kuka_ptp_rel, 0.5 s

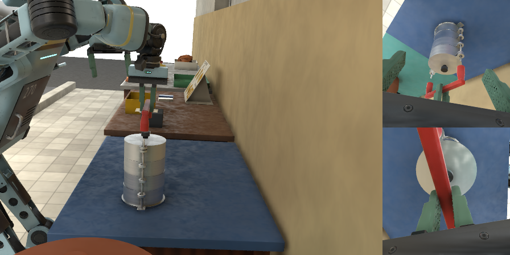R joints -35 143 63 99 114 -81 -37, 504 -200 294, -1 -1 -100, -100 -1 1, 17. L joints 137 20 -84 117 100 -75 42, 375 -40 368, 21 -33 -92, 85 52 1, 110. Torso joints 432. Base. Camera 583 -1345 540, 5 97 -25, 100 -3 6

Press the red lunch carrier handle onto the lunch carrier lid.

R: PTP_REL {A1 -0.66, A2 0.16, A3 -0.23, A4 -0.06, A5 -0.49, A6 0.59, A7 0.09}
R: GRIP(0.3)
L: PTP_REL {A1 -0.07, A2 0.09, A3 -0.02, A4 -0.01, A5 -0.01, A6 0.02, A7 -0.10}
